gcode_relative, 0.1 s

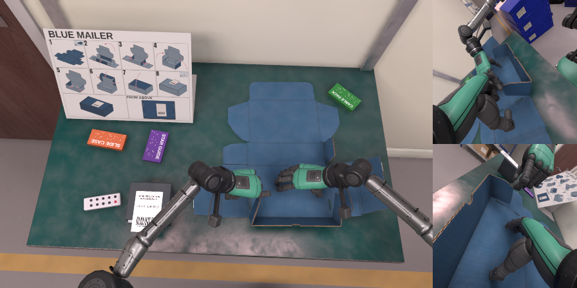R 523 -28 794, 2 3 -100, 17 99 3, 96, tips 16 -15 121, 22 106 124, 4 109 124, -12 107 122, -28 103 103. L 484 134 861, 7 -3 -100, -6 100 -3, 30, tips 16 -16 107, 16 -79 108, 6 -43 74, -10 -40 66, -22 -39 60. Base. Camera 210 210 1848, 40 1 -91, 2 -100 0

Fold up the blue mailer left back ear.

T1 G91 G1 X0.0 Y0.0 Z0.0 A0.0 B0.0 C0.0 S90.6
T1 M100 (middle) -0.8 -1.2 0.4
T2 G91 G1 X20.0 Y6.9 Z-3.8 A-0.5 B-0.3 C1.1 S30.2
T2 M100 (index) 0.7 1.5 0.4
